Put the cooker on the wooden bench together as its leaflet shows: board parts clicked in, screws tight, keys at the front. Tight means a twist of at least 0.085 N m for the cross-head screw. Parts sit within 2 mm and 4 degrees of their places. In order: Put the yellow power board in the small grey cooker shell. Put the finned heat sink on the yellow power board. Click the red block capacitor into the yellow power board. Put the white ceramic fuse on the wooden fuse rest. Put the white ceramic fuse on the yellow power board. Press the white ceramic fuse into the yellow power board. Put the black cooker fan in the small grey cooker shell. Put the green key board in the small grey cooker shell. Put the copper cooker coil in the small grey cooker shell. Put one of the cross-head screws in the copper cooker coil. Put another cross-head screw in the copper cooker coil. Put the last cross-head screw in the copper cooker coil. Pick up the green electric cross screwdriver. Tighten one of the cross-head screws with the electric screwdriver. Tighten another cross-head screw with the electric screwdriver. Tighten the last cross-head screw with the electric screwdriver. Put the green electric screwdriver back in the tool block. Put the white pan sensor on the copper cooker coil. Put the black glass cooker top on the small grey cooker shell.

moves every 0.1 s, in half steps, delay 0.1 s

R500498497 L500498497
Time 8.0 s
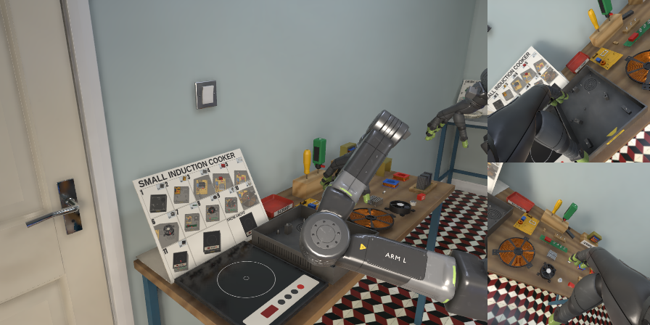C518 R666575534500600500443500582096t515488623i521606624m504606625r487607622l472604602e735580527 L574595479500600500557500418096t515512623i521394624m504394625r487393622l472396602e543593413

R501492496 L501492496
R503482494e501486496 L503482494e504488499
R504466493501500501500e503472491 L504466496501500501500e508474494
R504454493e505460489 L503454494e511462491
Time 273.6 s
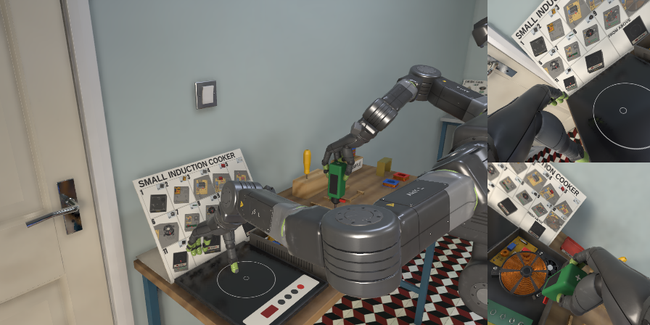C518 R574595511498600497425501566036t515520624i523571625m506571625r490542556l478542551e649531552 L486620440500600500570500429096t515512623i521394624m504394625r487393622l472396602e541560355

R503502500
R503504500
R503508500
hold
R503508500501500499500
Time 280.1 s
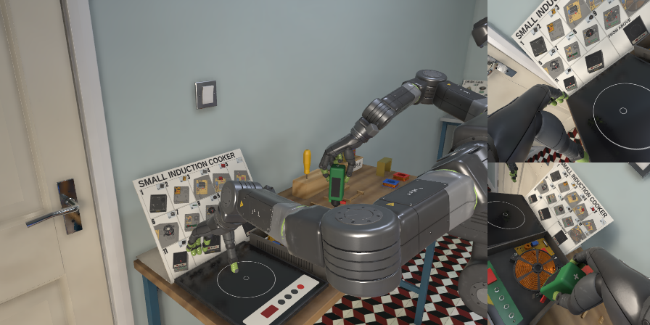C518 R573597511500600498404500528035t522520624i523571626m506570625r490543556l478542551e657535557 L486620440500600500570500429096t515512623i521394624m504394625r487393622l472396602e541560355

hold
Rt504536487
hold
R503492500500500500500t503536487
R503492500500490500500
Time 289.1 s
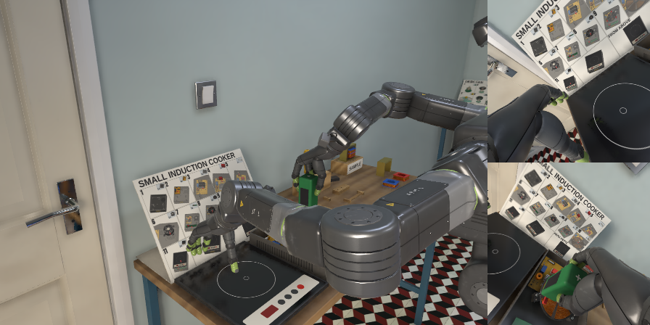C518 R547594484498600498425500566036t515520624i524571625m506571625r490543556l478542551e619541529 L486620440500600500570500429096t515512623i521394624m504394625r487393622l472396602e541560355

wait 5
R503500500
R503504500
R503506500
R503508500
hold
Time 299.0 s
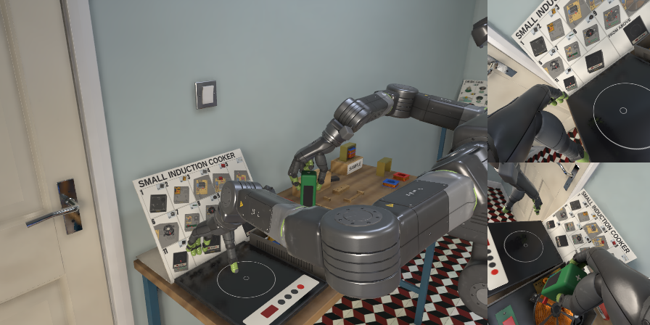C518 R546589485499600497402500520036t515520624i523571625m505571625r490543556l478542551e627542539 L486620440500600500570500429096t515512623i521394624m504394625r487393622l472396602e541560355

R482486580500532500500
R482492585500534500500
R480496587500536500500
R480494584500536500500
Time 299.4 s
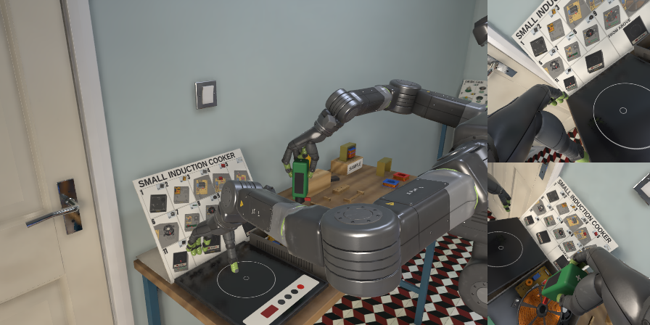C518 R542587499499600497408500539036t514520624i523571625m505571625r490543556l478542551e629541541 L486620440500600500570500429096t515512623i521394624m504394625r487393622l472396602e541560355

R482496582503534500500
R483498578503532500500e491496492
R487506560500526500500e491498492
R491512538500518500500
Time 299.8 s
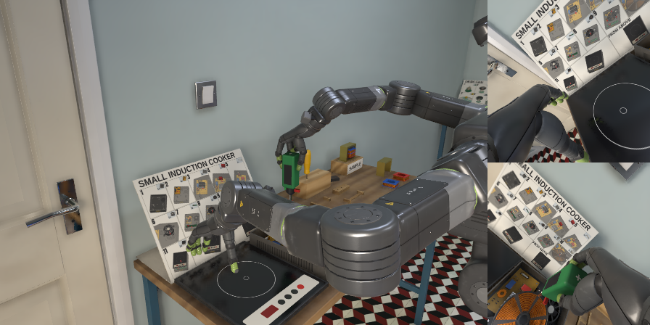C518 R538588516499600498420500560036t514520624i523571625m505571625r490543556l478542551e629541540 L486620440500600500570500429096t515512623i521394624m504394625r487393622l472396602e541560355

R498510517
R503502506501502501500
hold
hold
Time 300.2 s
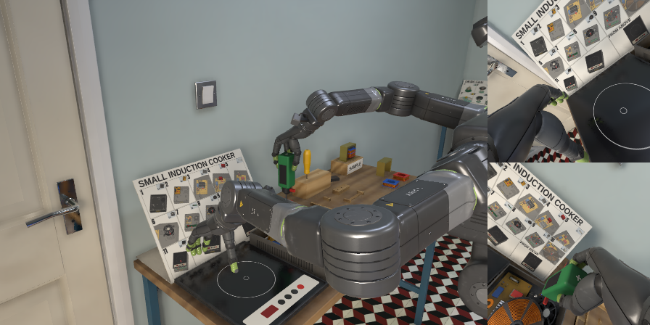C518 R536590521499600498425500566036t514520624i523571625m505571625r490543556l478542551e628542540 L486620440500600500570500429096t515512623i521394624m504394625r487393622l472396602e541560355

hold
hold
R501498499
R503502500
R503506500
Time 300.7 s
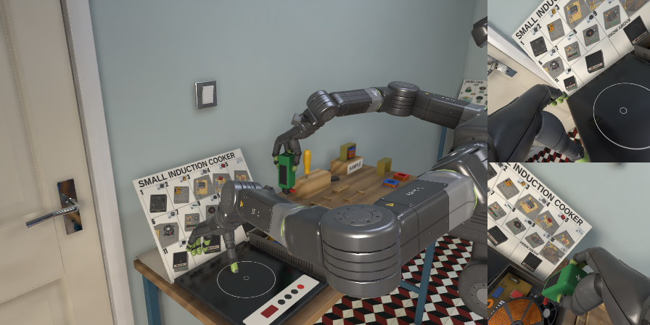C518 R536590521499600498425500566036t514520624i523571625m505571625r490543556l478542551e628542540 L486620440500600500570500429096t515512623i521394624m504394625r487393622l472396602e541560355

R504508501
R504508499
R504508499
R503506500499502501500
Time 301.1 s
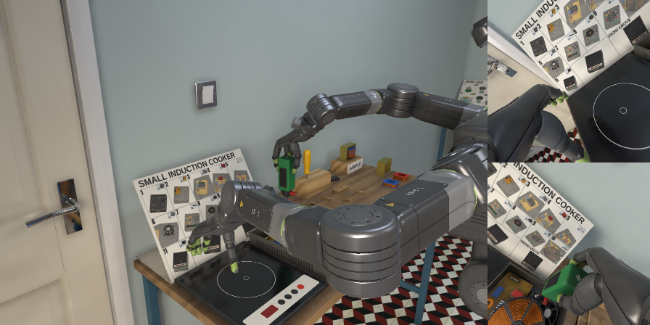C518 R536593521499600498425500566036t514520624i523571625m505571625r490543556l478542551e628544540 L486620440500600500570500429096t515512623i521394624m504394625r487393622l472396602e541560355

R503506500
R503504500500500500500
hold
hold
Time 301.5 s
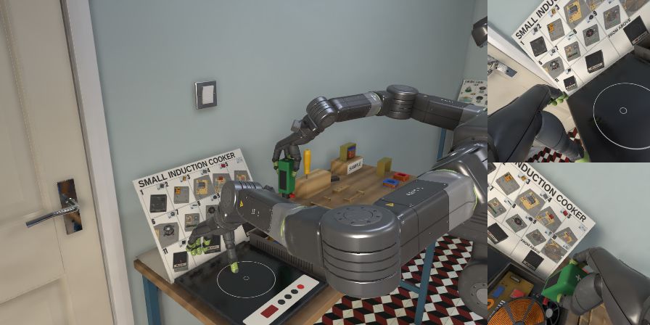C518 R536595521499600498425500566036t514520624i523571625m505571625r490543556l478542551e628545541 L486620440500600500570500429096t515512623i521394624m504394625r487393622l472396602e541560355

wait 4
R506494500
hold
hold
R503496500
hold
R503502500
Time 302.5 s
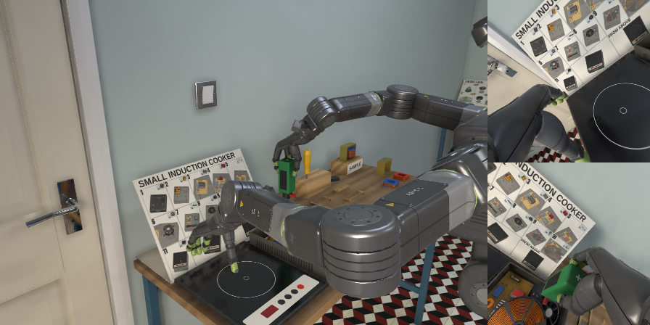C518 R536595521499600498425500566036t514520624i523571625m505571625r490543556l478542551e628545541 L486620440500600500570500429096t515512623i521394624m504394625r487393622l472396602e541560355

R503506500
R503510500
R503512500
hold
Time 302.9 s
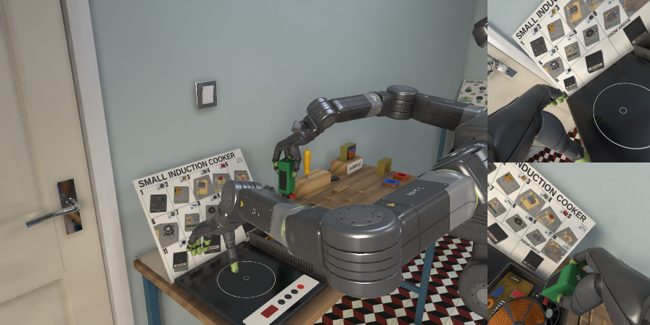C518 R536595521498600498425500566035t514520624i523571625m505571625r490543556l478542551e628545541 L486620440500600500570500429096t515512623i521394624m504394625r487393622l472396602e541560355

hold
hold
hold
hold
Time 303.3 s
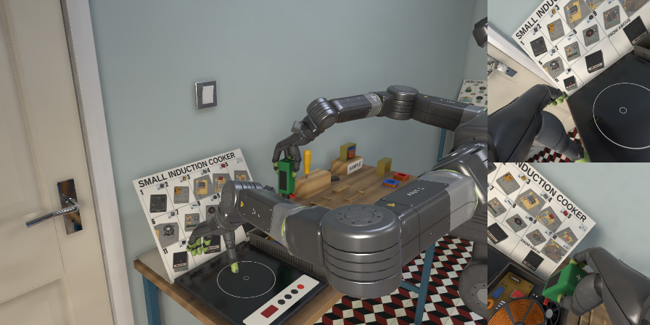C518 R536595521498600498425500566035t513520624i523571625m505572625r490543556l478542551e628545541 L486620440500600500570500429096t515512623i521394624m504394625r487393622l472396602e541560355

hold
R504510499
R504512499
hold
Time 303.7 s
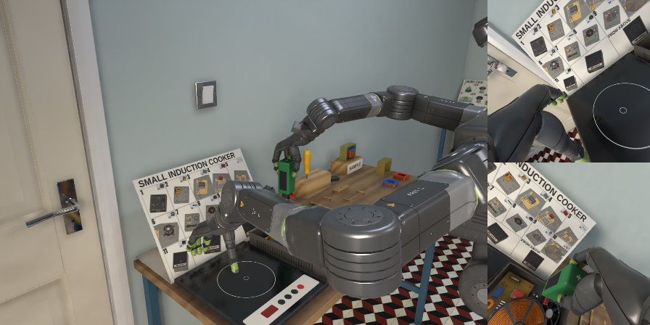C518 R536595521498600498425500566035t513520624i523571625m505572625r490543556l478542551e628545541 L486620440500600500570500429096t515512623i521394624m504394625r487393622l472396602e541560355

Rt505535489
hold
hold
hold
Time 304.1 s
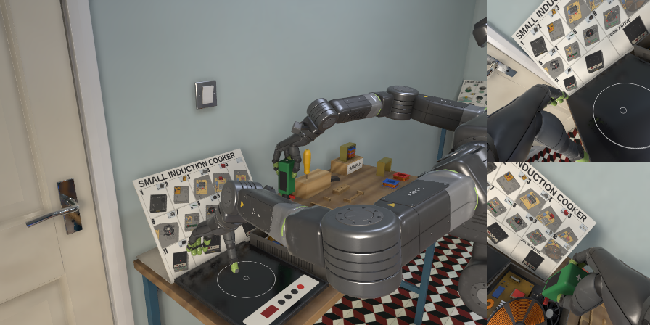C518 R536596521498600498425500566036t514520624i523571625m505571625r490543556l478542551e628545541 L486620440500600500570500429096t515512623i521394624m504394625r487393622l472396602e541560355

hold
hold
R504510501
hold
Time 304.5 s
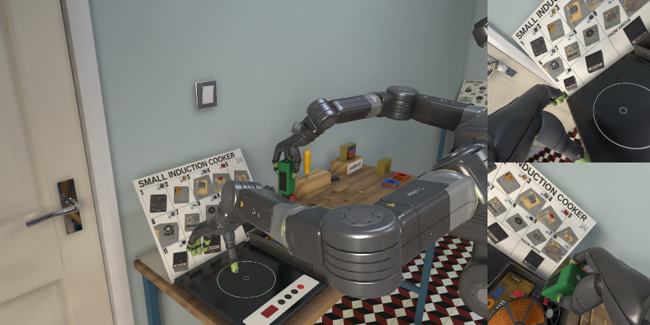C518 R536596521498600498425500566036t514520624i523571625m505571625r490543556l478542551e628545541 L486620440500600500570500429096t515512623i521394624m504394625r487393622l472396602e541560355

R503512500
hold
hold
hold
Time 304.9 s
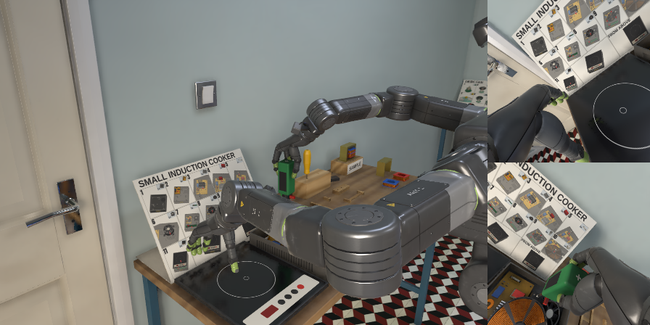C518 R536596521498600498425500566036t514520624i523571625m505571625r490543556l478542551e628546541 L486620440500600500570500429096t515512623i521394624m504394625r487393622l472396602e541560355

hold
hold
R506510500
R506512500
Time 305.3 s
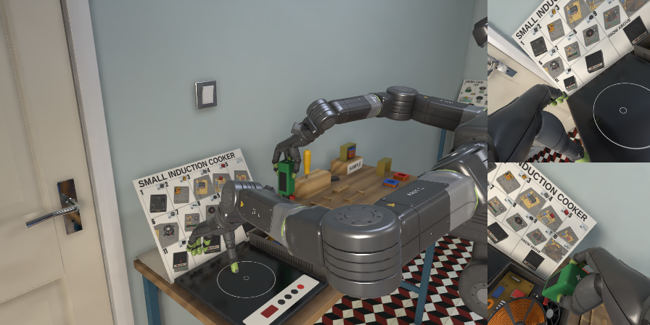C518 R536596521498600498425500566036t514520624i523571625m505571625r490543556l478542551e628546541 L486620440500600500570500429096t515512623i521394624m504394625r487393622l472396602e541560355

hold
hold
hold
hold
